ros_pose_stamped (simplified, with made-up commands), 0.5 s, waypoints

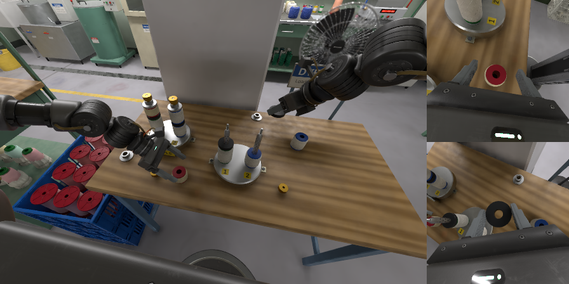R 606 -118 222, 47 39 -79, 65 -76 1, 54. L 405 194 73, 0 -71 -71, -100 1 0, 84. Base. Head 11 49. Camera 127 14 559, 65 12 -75, 19 -98 0
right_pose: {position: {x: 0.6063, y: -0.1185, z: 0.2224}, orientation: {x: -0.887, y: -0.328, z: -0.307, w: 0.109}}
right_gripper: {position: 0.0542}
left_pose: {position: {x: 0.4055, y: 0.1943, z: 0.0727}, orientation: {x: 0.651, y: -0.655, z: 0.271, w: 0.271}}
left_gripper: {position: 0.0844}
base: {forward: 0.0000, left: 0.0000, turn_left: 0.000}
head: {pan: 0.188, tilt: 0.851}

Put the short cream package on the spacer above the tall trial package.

right_pose: {position: {x: 0.5134, y: -0.0706, z: 0.2643}, orientation: {x: -0.877, y: -0.355, z: -0.302, w: 0.120}}
right_gripper: {position: 0.0444}
left_pose: {position: {x: 0.4055, y: 0.1945, z: 0.0719}, orientation: {x: 0.652, y: -0.655, z: 0.271, w: 0.270}}
base: {forward: 0.0000, left: 0.0000, turn_left: 0.001}
